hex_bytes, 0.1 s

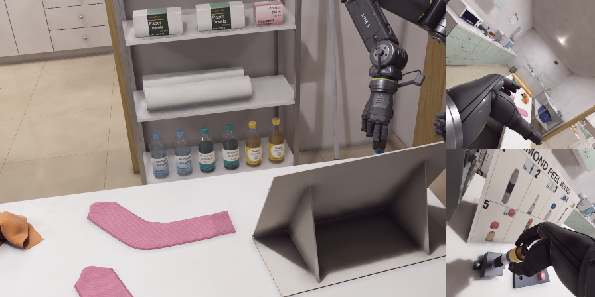R 341 645 1100, 0 100 3, -38 3 -92, 30, tips 12 18 105, 20 61 105, 5 61 105, -8 34 55, -18 33 50. L 382 430 840, -73 0 69, 68 -5 73, 81, tips 13 10 103, 18 -89 104, 3 -89 105, -11 -90 102, -24 -88 86. Camera 1613, -3 50 86, 100 6 0

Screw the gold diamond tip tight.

8038007F97F880D603A0F800800800800800800800800800800800800800800800800800801800800800000800800800800800800800800800800800800800800800
